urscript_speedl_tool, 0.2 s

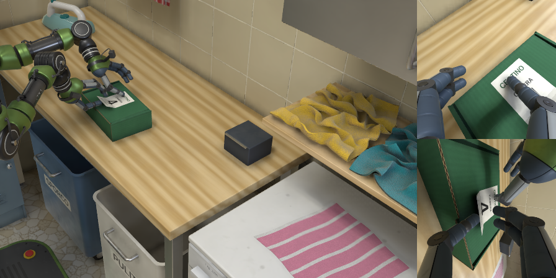R -341 994 1531, 69 53 49, 43 -85 31, 21, tips 0 -20 145, 12 19 146, -12 18 147. L -271 1005 1632, 72 69 -2, -17 15 -97, 66, tips 0 42 146, 12 -41 146, -12 -41 146. Base. Camera 1102, 2 60 80, 100 -3 0

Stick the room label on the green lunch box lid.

speedl(in_tool([0.002, -0.021, -0.028, 0.00, 0.00, 0.00]), a=5) # right
rq_move(214) # right
set_thumb([0.000, 0.002, 0.001]) # right
set_index([0.000, 0.000, 0.000]) # right
set_middle([0.000, 0.000, 0.000]) # right
speedl(in_tool([0.000, 0.000, 0.000, 0.00, 0.00, 0.00]), a=5) # left
rq_move(107) # left
set_thumb([0.000, 0.000, 0.000]) # left
set_index([0.000, 0.000, 0.000]) # left
set_middle([0.000, 0.000, 0.000]) # left
set_base([0.000, 0.000, 0.00])
